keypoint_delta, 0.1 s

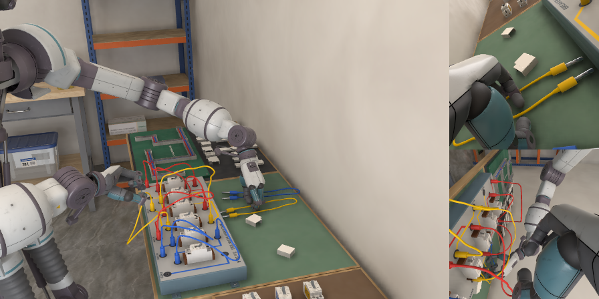R -247 635 1235, 82 50 28, -21 -18 96, 12, tips 24 35 134, 26 81 135, 9 54 93. L 68 844 1503, 1 100 -3, -38 4 92, 8, tips 24 -38 133, 26 -79 135, 8 -54 93. Base. Camera 843, -1 38 92, 100 4 0

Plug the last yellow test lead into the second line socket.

R500501500501500496499498504t500500500i500500501m500500500 L500501500498499504501499496t500500500i500500500m500500500 B500500500
